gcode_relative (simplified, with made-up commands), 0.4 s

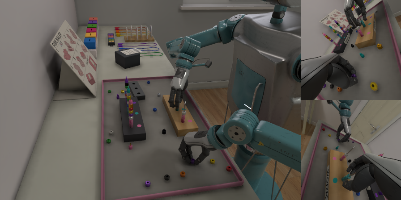R 436 -2 74, 0 0 -100, 65 76 0, 27, tips 15 26 124, 24 67 125, 6 68 125. L 452 246 21, 0 0 -100, -70 71 0, 9, tips 15 -36 124, 24 -59 125, 7 -60 125. Base. Camera 686 693 547, -17 -83 -54, -98 18 3

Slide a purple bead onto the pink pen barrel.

T1 G91 G1 X-0.1 Y-0.1 Z13.0 A0.0 B0.0 C0.0 S27.0
T2 G91 G1 X0.0 Y0.0 Z0.0 A0.0 B0.0 C0.0 S0.0
T2 M100 (thumb) 0.1 -2.8 -0.8
T2 M100 (index) -0.1 1.5 -0.5
T2 M100 (middle) -0.9 2.8 -0.4
